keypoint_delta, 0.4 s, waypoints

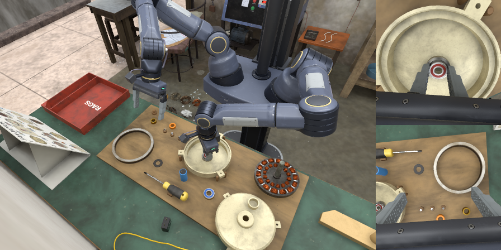R -186 607 619, -20 93 -30, -83 0 56, 110. L 25 775 531, 0 100 0, -29 0 96, 30. Base. Camera 1673, -5 75 66, 100 7 0

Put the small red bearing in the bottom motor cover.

R500500500 L501497500495501514504501485 B500500500
